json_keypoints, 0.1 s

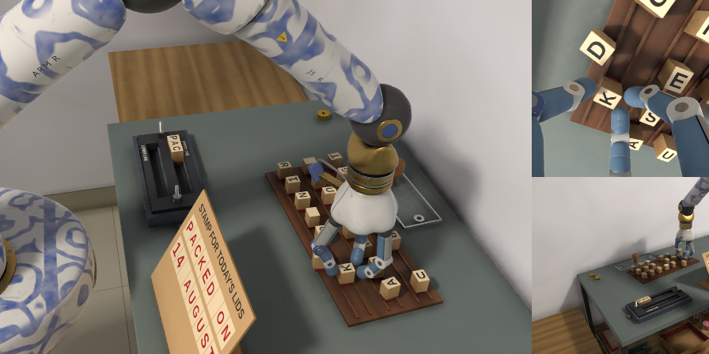R 590 -35 844, 0 0 -100, 100 -4 0, 24, tips 0 -34 147, 12 6 147, -12 7 147. Base. Camera 270 -631 1499, 23 76 -61, 96 -27 3
{"arm": {"points": [590.2, -35.6, 964.1, 567.7, -34.1, 844.2, 612.0, -35.9, 844.0], "thumb": [0.0, -33.6, 146.5], "index": [11.5, 6.5, 146.8], "middle": [-11.9, 6.8, 146.7]}, "base": [0.0, 0.0, 0.000]}

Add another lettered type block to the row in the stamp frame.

{"arm": {"points": [590.6, -35.5, 963.4, 568.0, -34.0, 843.5, 612.6, -35.8, 843.4], "thumb": [0.0, -34.0, 146.4], "index": [11.6, 6.6, 146.8], "middle": [-12.1, 7.0, 146.7]}, "base": [-0.1, 0.2, 0.000]}
